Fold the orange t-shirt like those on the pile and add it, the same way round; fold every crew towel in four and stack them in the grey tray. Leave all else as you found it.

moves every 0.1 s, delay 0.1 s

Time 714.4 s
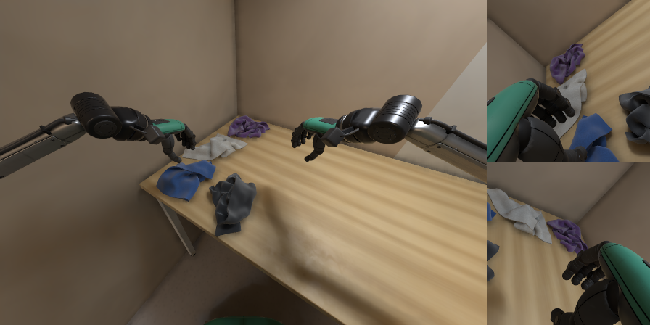C542 R543573343489597522458475587040t515519624i521574625m504575625r487575622l472577610e621552257 L458575343508598516455518413040t515481624i521425625m504426625r488425622l473423609e382550257 E500534

E539488
E571479
E604470
E631463
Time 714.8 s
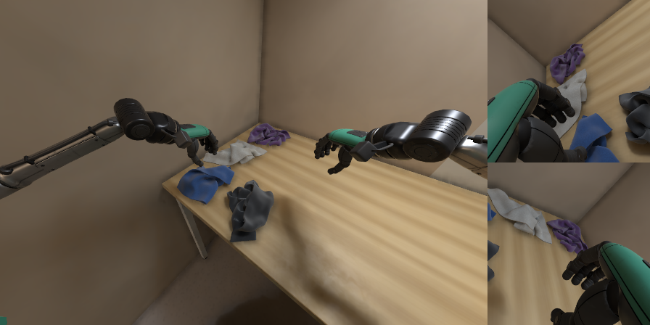C539 R562574334493597524473475593040t515519624i521574625m504575625r487575622l472577610e624553236 L478576348511598514441518422040t515481624i521425625m504426625r488425622l473423609e389552276 E510531

E651457
E661454
E660454
E649457
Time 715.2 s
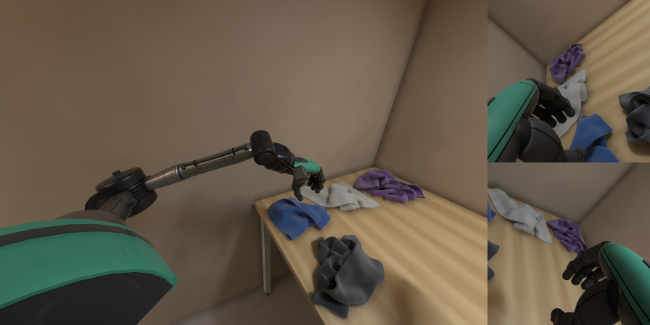C526 R612579279508597523532475592040t515519624i521574625m504575625r487575622l472577610e606558163 L551581338517598505406518470040t515481624i521425625m504426625r488425622l473423609e437556331 E545521

E628463
E599472
E564482
hold
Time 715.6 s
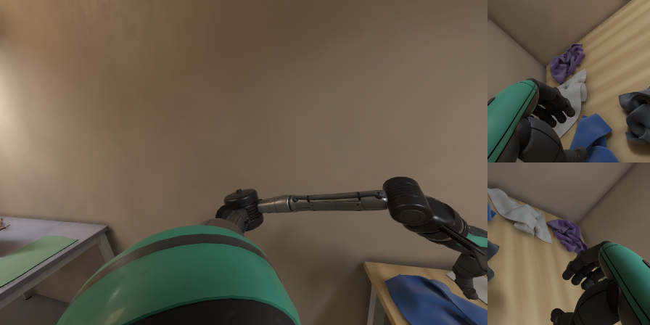C515 R623583220518597517571475566040t515519624i521574625m504575625r487575622l472577610e564562120 L598586302518598497403518518040t515481624i521425625m504426625r488425622l473423609e493561349 E573513

hold
hold
hold
hold
hold
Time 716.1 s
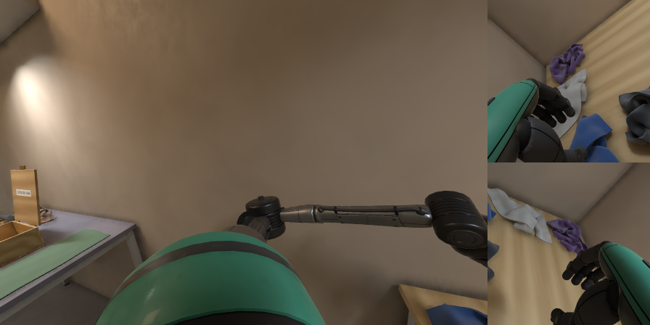C513 R621584206520597514578475557040t515519624i521574625m504575625r487575622l472577610e551563114 L606587290517598495406518529040t515481624i521425625m504426625r488425622l473423609e508562349 E580512

hold
E491503
E469512
E438524
E405538
E376549
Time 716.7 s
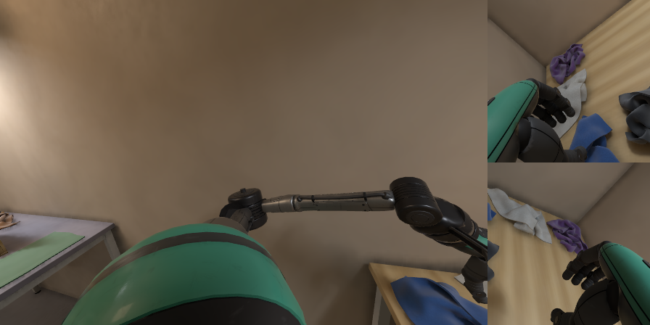C516 R623583218518597516573475564040t515519624i521574625m504575625r487575622l472577610e561562119 L599586300518598496404518520040t515481624i521425625m504426625r488425622l473423609e496561349 E574514

E354558
E342563
E339564
E347561
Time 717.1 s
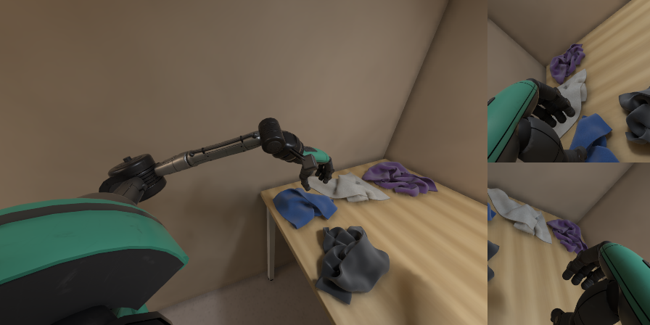C534 R604576294505597524520475595040t515519624i521574625m504575625r487575622l472577610e614555178 L536578345516598508411518458040t515481624i521425625m504426625r488425622l473423609e424553323 E538528

E365553
E391543
E425529
hold
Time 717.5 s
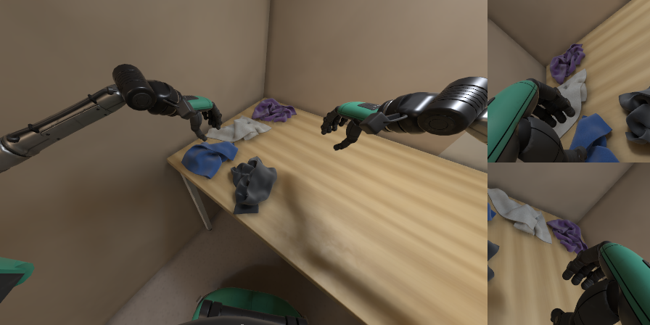C548 R554570340492597523467475591040t515519624i521574625m504575625r487575622l472577610e623549246 L469573348510598515446518418040t515481624i521425625m504426625r488425622l473423609e385548270 E506541

hold
hold
hold
hold
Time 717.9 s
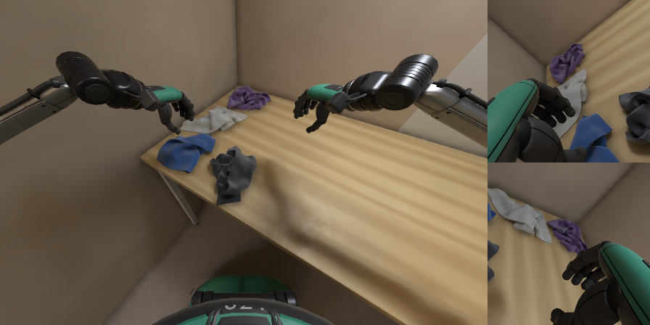C550 R543570345490597522458475587040t515519624i521574625m504575625r487575622l472577610e621549259 L458572345508598516455518413040t515481624i521425625m504426625r488425622l473423609e382547259 E500543

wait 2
L503500501499499500500t500498500i500501500r500502500l500502500
L506500502498498500500t500491499i500505499m500502499
L511500503497495501500t500497500i500502500m500501500
L516500505496493501500t500490498i500505499m500503499
L522502507494491501500t500503501i500499501m500501501
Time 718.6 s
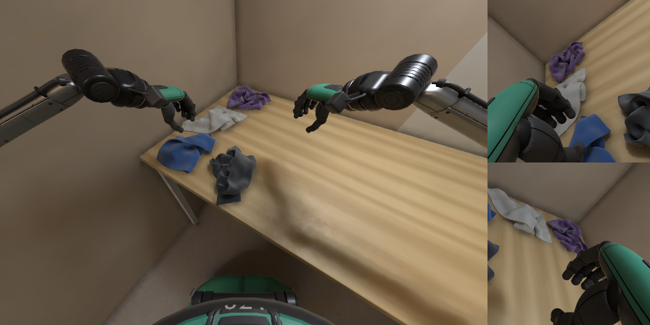C550 R543570345490597522458475587040t515519624i521574625m504575625r487575622l472577610e621549259 L460572345507599514458516411033t515476624i521429625m504427625r488427622l473425609e384548262 E500543

L526504508492489501500
L528506509491487501500
L528508509490486501500
L527510509490486502500
